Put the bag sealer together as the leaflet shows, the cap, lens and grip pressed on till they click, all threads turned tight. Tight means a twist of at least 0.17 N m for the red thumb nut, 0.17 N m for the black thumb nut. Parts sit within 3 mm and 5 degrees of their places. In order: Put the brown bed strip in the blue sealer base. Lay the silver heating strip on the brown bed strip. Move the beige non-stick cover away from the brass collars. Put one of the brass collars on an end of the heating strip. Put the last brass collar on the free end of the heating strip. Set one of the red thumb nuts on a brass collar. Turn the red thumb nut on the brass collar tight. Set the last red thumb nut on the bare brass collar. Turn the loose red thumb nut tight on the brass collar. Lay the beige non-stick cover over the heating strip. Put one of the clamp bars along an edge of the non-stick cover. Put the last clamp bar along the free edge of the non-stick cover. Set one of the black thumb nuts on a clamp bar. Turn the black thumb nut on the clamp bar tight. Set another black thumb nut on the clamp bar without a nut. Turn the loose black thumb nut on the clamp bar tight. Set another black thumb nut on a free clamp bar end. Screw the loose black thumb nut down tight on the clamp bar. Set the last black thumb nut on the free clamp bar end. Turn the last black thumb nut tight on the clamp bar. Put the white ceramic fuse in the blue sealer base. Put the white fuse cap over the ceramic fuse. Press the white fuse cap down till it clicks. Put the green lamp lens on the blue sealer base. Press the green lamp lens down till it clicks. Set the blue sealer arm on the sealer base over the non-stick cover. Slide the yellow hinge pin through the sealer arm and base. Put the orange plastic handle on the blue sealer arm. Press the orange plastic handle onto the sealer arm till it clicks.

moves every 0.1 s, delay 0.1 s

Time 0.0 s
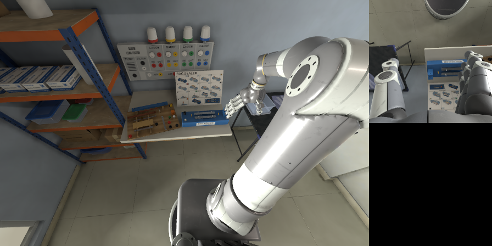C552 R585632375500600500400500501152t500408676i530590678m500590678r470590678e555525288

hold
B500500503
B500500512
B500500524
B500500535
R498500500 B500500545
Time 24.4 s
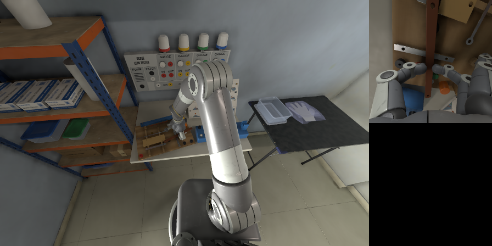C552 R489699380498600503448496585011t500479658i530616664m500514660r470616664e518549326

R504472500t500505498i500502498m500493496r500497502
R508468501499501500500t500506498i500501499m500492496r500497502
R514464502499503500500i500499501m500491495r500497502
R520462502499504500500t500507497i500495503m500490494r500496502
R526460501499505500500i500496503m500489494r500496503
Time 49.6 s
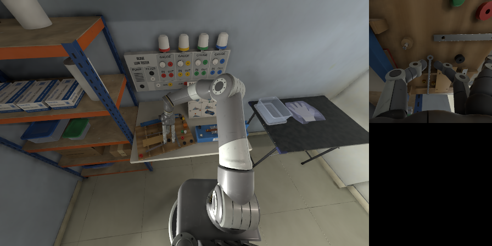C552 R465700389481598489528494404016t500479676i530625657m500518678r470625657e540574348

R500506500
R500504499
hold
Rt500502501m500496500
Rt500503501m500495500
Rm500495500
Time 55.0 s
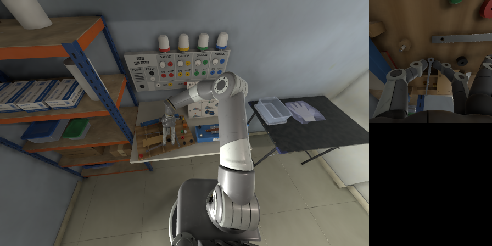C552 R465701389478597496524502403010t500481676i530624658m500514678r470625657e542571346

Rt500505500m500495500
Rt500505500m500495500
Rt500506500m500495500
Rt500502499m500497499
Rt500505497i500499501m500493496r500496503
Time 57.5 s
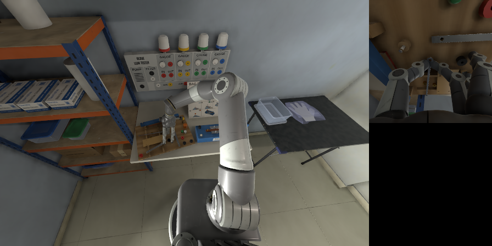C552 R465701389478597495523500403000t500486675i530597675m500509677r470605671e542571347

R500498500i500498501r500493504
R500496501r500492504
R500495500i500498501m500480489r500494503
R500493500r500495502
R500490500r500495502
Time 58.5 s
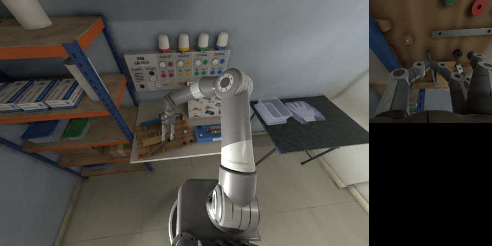C552 R465692389478597496523501403000t500488674i530594676m500506676r470594676e543566343

Rt500498500i500491503m500501500r500491503
Rt500497500i500503499m500502500r500503498
Ri500513495r500513494
Rr500515494
R500500500500502500500t500498501i500514493m500502501r500514493
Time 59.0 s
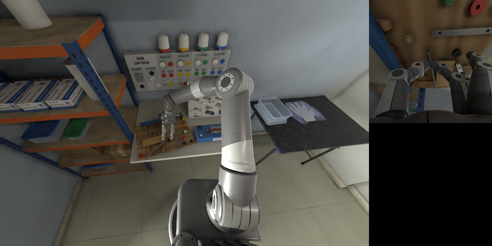C552 R465692389478597496523501403000t500485674i530598675m500508677r470598674e543565343

R500500500499504500500t500495501i500516490m500508501r500516490
R500500500499508500500t500493501i500516490m500511501r500516490
R500501500499511500500i500516489m500510501r500515489
R500501499499512499500i500511492r500511492
R500501500498513499500i500508493r500508494
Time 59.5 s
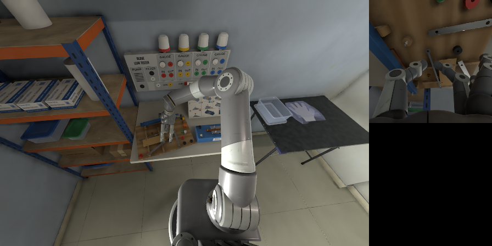C552 R465692389478597498507499400017t500479675i530621661m500519678r470620661e542564342

R500500500498513500500i500504496m500500501
R501500500499513500500m500499500
R500500500499513500500m500499500r500501499
R499501500498513500500r500502498
R500501500498513499500
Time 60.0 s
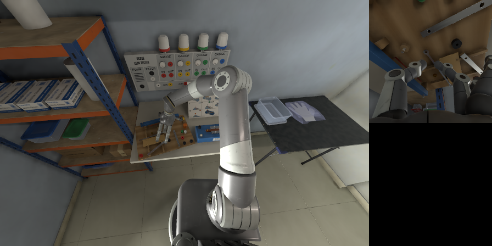C552 R465692389478597500481496402017t500478675i530624657m500519678r470623659e539562341

R501500500499513499500
R500500499499513500500
R500501500499513500500
R500501500498513500500
R499500500498513500500
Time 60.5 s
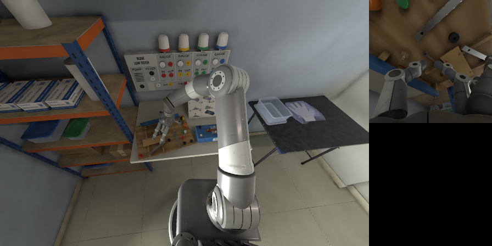C552 R465693389479598503456493410017t500478675i530624657m500519678r470623659e535559339

R500500500499513499500
R500500500499513499500
R499501499498513500500
R500501500498513500500
R500500500499513500500
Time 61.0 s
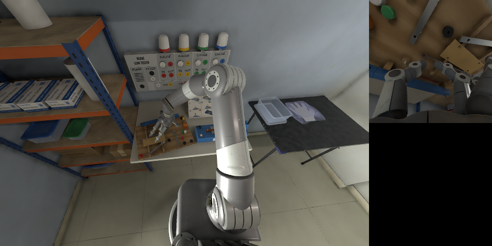C552 R464693389480598505435491425017t500478675i530624657m500519678r470623659e530557337

R501500500499513499500
R500500499498513499500
R500501500499513500500
R499501500499513500500
R500500500498513500500
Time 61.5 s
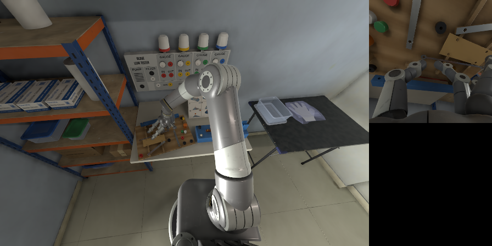C552 R464693389483598507417490445017t500478675i530624657m500519678r470623659e526555334

R500500500498513500500
R500501501499513499500
R499500500499513499500
R499500500499513500500
R501501500498513500500
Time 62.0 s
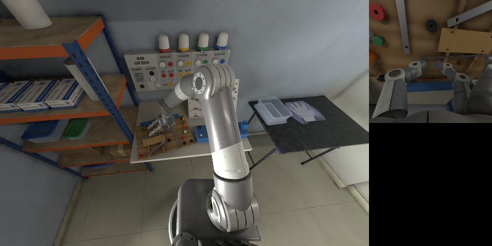C552 R464694389485599509406489468017t500478675i530624657m500519678r470623659e521554332

R501501500498513500500
R499501500499513499500
R499500499499513499500
R500500499498513500500
R501500500498513500500
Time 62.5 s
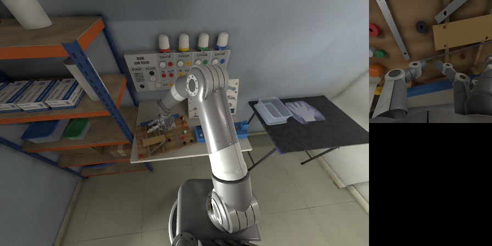C552 R464694389488599509401489494017t500478675i530624657m500519678r470623659e516554331

R500501501499513500500
R499500501499513500500
R500500500498513499500
R500500500498513499500
R500501500499513500500
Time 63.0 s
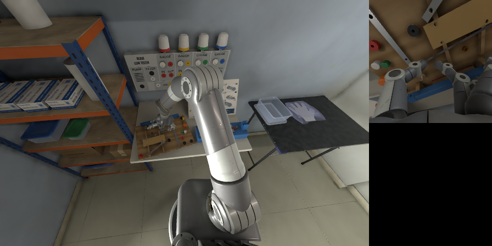C552 R464694389491599508403490520017t500478675i530624657m500519678r470623659e512554329

R499501500499513500500
R500501500498513499500
R499501500498513500500
R500500500499513500500
R500500500499513499500
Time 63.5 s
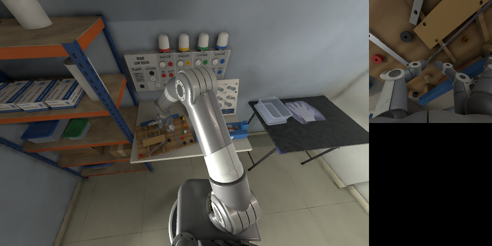C552 R464695389494600508411491544017t500478675i530624657m500519678r470623659e508555328

R500500500499513499500
R499501500498513500500
R501501500498513500500
R500501500499513500500
R499500501499513500500
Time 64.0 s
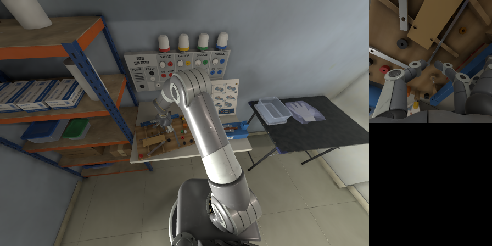C552 R464695389496600506425493566017t500478675i530624657m500519678r470623659e504556327

R500500501498513500500
R500500500498513500500
R500501500499513499500
R499500500499513499500
R500501500498513500500
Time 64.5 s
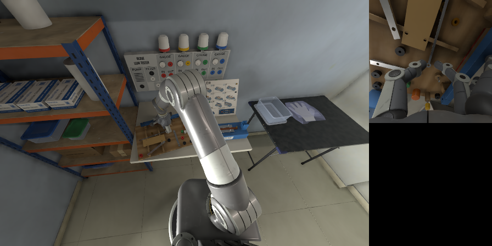C552 R464695390498600504445496583017t500478675i530624657m500519678r470623659e501557326

R501504500499511500500
R501507500499509500500
R500510500499505500500i500498502
R501513500499502499500i500498502
R501512498499501499500r500499501
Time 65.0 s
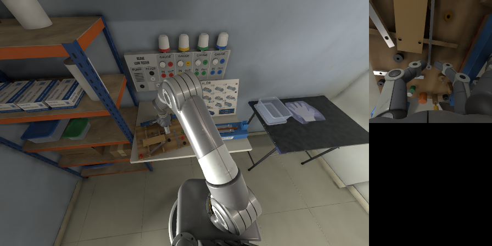C552 R463699390498600504457496590017t500478675i530628653m500519678r470626656e498559327

R501509497i500497503r500498501
R501507497t500504501i500496505m500494500r500498502
hold
Rt500504500m500494500
Rt500506500m500494500
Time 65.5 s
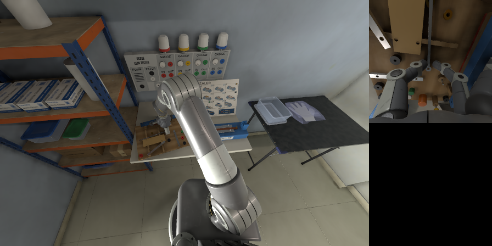C552 R463700391498600505458494591009t500482676i530630652m500514678r470627654e498560327

Rt500506500m500494500
Ri500495505m500494500
Rt500501499m500498499
Rt500503498i500493506m500494497r500496504
Rt500505498i500490509m500492496r500492507
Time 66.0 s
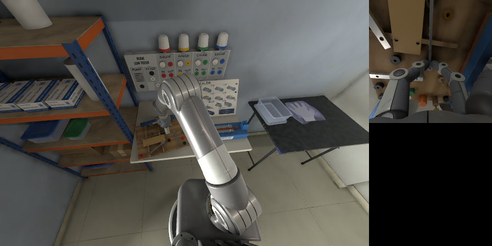C552 R463700391497600505458494591000t500486676i530630652m500508678r470627655e498560327

Rt500505498i500489510m500492497r500490508
Ri500488511r500491507
Ri500488511r500492506
Rt500505498i500488510m500493497r500492506
R502507495r500492506
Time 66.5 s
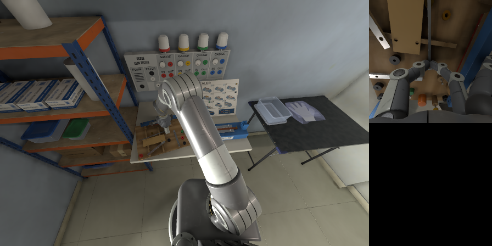C552 R463700391497600506458493591000t500487675i530625657m500507677r470620661e499559327

Ri500491508
Ri500493506r500492506
hold
Ri500492507
R502505496
R502504496i500493506
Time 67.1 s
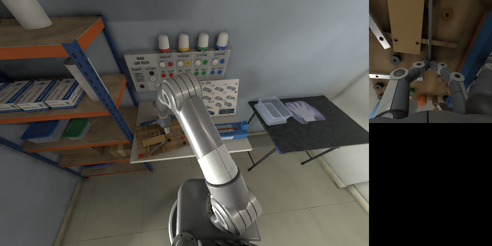C552 R463700391497600506458493590000t500487675i530626656m500506677r470619661e498559327

R503503498496501498500i500492507
R505503500496503498500i500492507
R506503502497505499500r500492506
R507503503497505499500i500492507
R508503504497505499500i500491507r500492506
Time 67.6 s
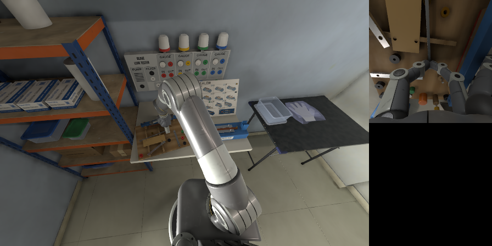C552 R465699392498600504462495592000t500487675i530622660m500506677r470617663e499560327

R508504504498506499500i500490508r500492505
R507504502498505499500i500489508r500492505
R505505500t500504499i500490507m500494498r500492505
Ri500494504r500492505
R503504498t500505498i500493505m500493497
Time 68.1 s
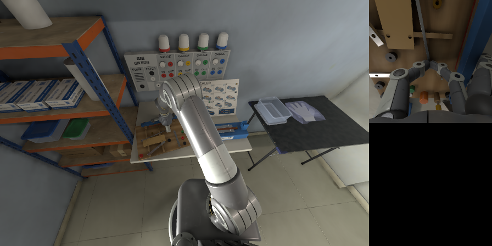C552 R466699394498600504468495595000t500487675i530614666m500507678r470611667e499561328

Ri500492505m500492496r500492505
Rr500492505
Ri500492505r500492505
R503505497i500492505m500492497r500492505
R504506497i500494504r500494503
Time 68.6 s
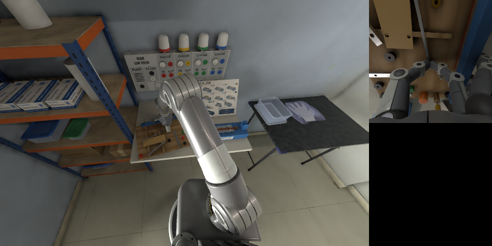C552 R466699395498600504468495595000t500488675i530612667m500506677r470610668e499561328

R504507497t500503499m500495498r500495503
Rt500498500i500503498m500503499r500503499
Rt500492500i500509493m500511500r500512492
R503505498t500491500i500511492m500513500r500508495
Rm500510501r500507495
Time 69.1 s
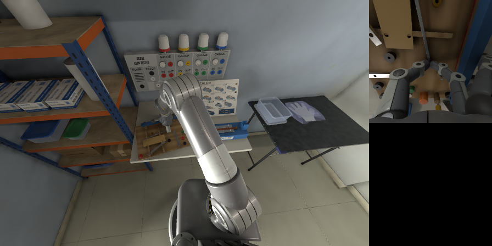C552 R467700394499600504468496595005t500484675i530619662m500512677r470619662e499561329

Ri500506495r500506494
Rt500497501i500503498r500504496
Rr500504496
Rt500499500r500505495
Rr500503497
Rr500503497
Rr500500499
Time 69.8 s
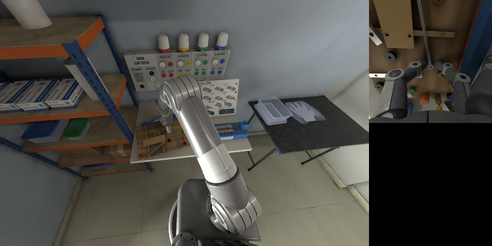C552 R467701394499600502468498595018t500478675i530625657m500519678r470626656e499562329

Rt500499501r500500499
Rr500502498
R500496499t500499501r500501499
R500490499
R500484500
R500483500
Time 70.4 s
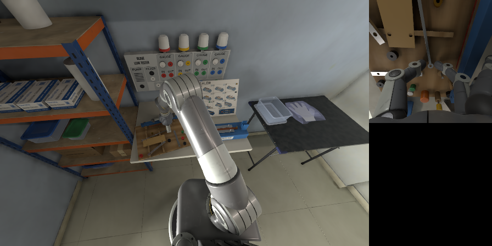C552 R467697394499600502468498595019t500477676i530625657m500519678r470624658e499560328

R500488500t500501499r500502498
R500495500
hold
hold
R500499500
R500496499
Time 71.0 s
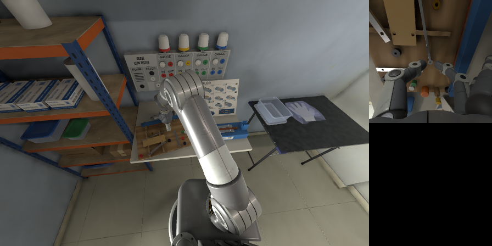C552 R467694394499600502468498595018t500478676i530625657m500519678r470623658e500558327

R499491497
R497485490
R495479483t500495500m500505500
R491477473t500489500m500511500
R488480464500500500500
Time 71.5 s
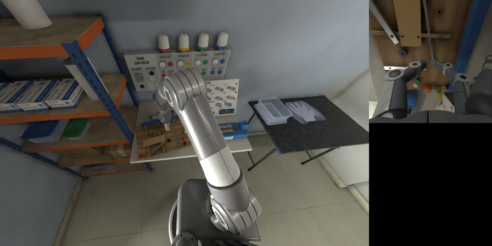C552 R465686388499600503468497595022t500476676i530625657m500522678r470623658e501550319

R486487458
R485495455500500500500
R485507455
R486515458500500500500
R488520464e485501487
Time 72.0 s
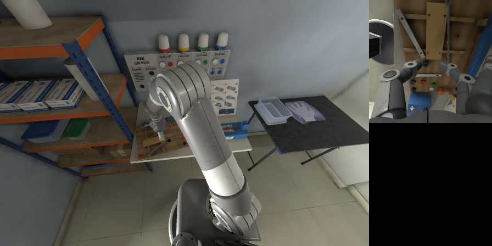C552 R458684364499600503469496595039t500467676i530625657m500530678r470623658e498543306

R490522471
R493518481
R496512489
R499510494
R500510498
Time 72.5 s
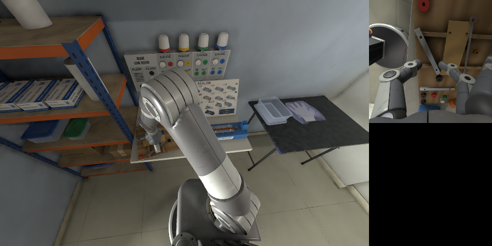C552 R453693352499600503469496595040t500467676i530625657m500530678r470623658e492545304

R500512500
R500513501
R501509500
R502504499
R505502496
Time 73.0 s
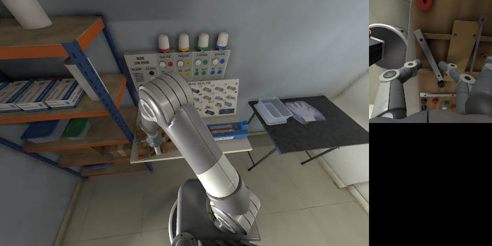C552 R454699352499600503468497595040t500467676i530625657m500530678r470623658e490548307

R507501495
R507500494
R507499494
R507499493
R507500493
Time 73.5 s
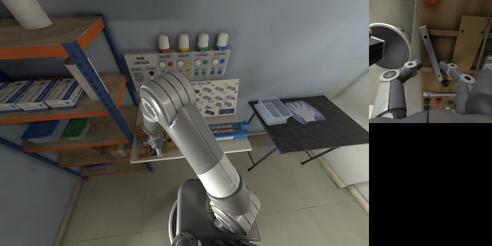C552 R457699349498600503468496595040t500467676i530625657m500531678r470623658e492546306

R506500493
R505500493
R503496495
R502491498
R501485501
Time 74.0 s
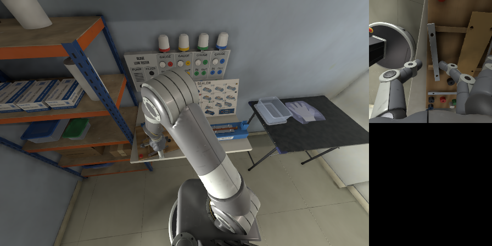C552 R460698346498600503468496595040t500467676i530625657m500531678r470623658e494543304

R500480502
R500481502
R500486501
R500493501
hold
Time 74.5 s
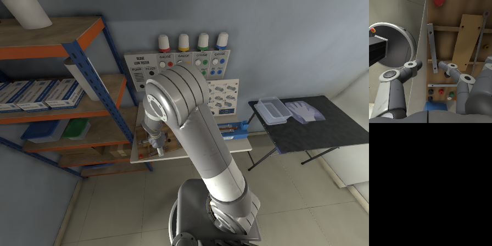C552 R460689347498600503468496595040t500467676i530625657m500531678r470623658e498539300

hold
hold
Rt500491504m500509503
Rt500472506m500528505
Rt500453504m500547503
Rt500450497m500549497
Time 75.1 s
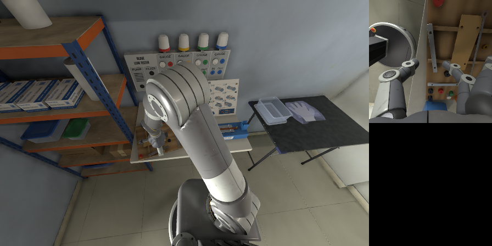C552 R460689347499600503468497595089t500444682i530625657m500557684r470623658e497539300

Rm500534495
Rt500480494
Rm500505498
Rt500495498
Rt500502499m500496499r500502498
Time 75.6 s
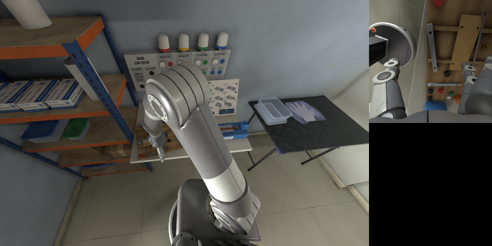C552 R460689347499600503468497595152t500409676i530625657m500590678r470623658e497539300

R500500501500503500500t500511500m500489500
R499500503500506500500t500511500m500489500
R499501505500510500500t500510500m500489500r500502498
R499501506500514500500t500508499m500490499
R498501508500519500500t500507499m500490499
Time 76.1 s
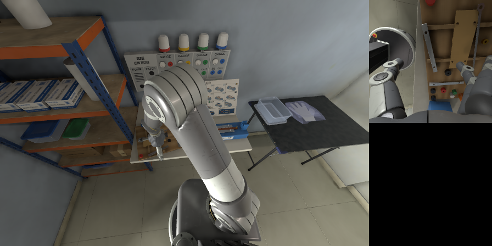C552 R459689349499600503483497599128t500422676i530625657m500574678r470622660e496540300

R498501509501521500500t500506500m500489500
R498501510501522500500t500506500m500488500
R498501510500522500500t500507500m500487500
R498501510500522500500t500508500m500488500
R498501510500521500500t500509500m500488500
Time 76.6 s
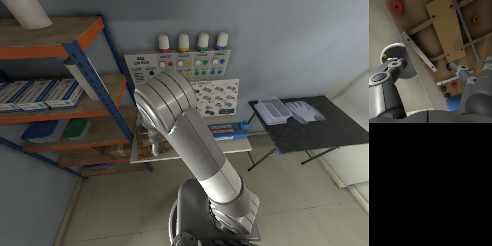C552 R458690354501600504526496596101t500432676i530625657m500556678r470622660e490543299

R498501509500521500500t500509500m500488496
R499502509500522500500t500509500m500488491
R498501510501522500500t500509500m500487484
R498501510501522500500t500510499m500488486
R498501510500521500500t500510499m500489491
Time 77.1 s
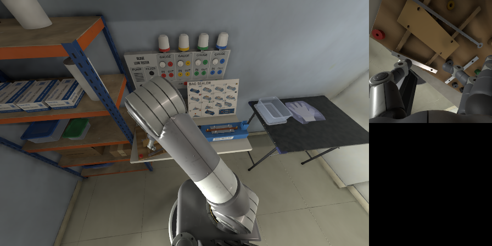C552 R457690360502600503564496576067t500444676i530625657m500535663r470622660e485547299

R498501510500521500500t500511495m500490497
R498501510500522500500t500512489m500488499
R498501510500522500500t500512485m500488500
R498501510500521500500t500513486m500495500
R498501510500521501500t500510492m500495500
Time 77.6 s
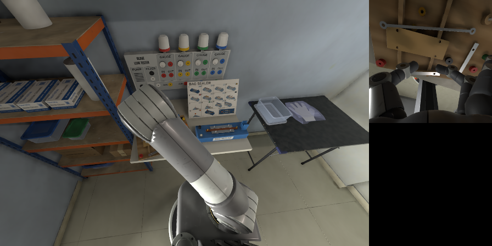C552 R456691365504600501590496543033t500463661i530625657m500519660r470622660e479552299

R499502509501522500500t500508497
R498501510501522500500t500506500m500497500
R498501510500522500500t500505500
R498501511500521500500t500507500
R498502509500521500500t500506500
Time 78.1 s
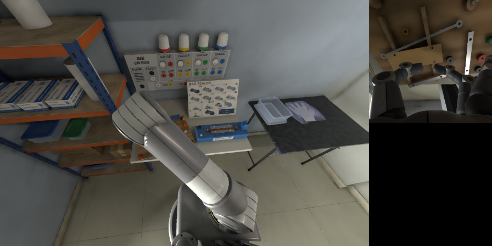C552 R455692371504600500600496501020t500473658i530625657m500516660r470622660e474558299

R498501509500522500500t500506500
R499501510500522500500t500505500
R499501510500521500500t500505500
R499501510501521501500t500501499i500499501m500497499r500502498
R498501510501522500500t500502498i500495504m500495498r500499501
